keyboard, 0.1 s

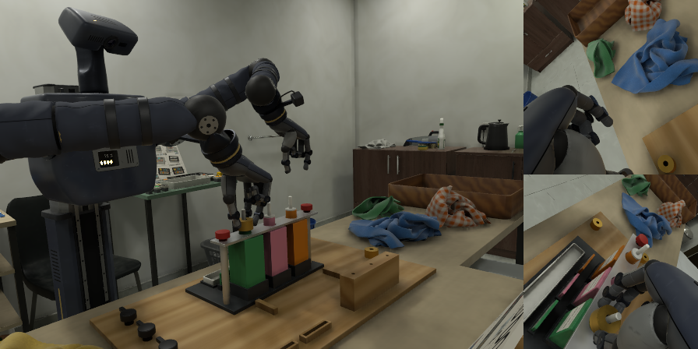R -43 189 710, 0 100 -1, 61 1 80, 23, tips 15 27 124, 26 64 125, 4 65 125, -10 40 60, -21 40 54. L 87 127 992, 0 100 0, -73 0 -68, 36, tips 15 -12 124, 15 -82 126, 6 -43 74, -10 -40 66, -21 -39 60. Base. Camera 1153, -1 14 99, 100 5 0

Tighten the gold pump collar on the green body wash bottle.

R> w1 e7 x15 ring 0 1 -2 little 0 1 -2 L> x1
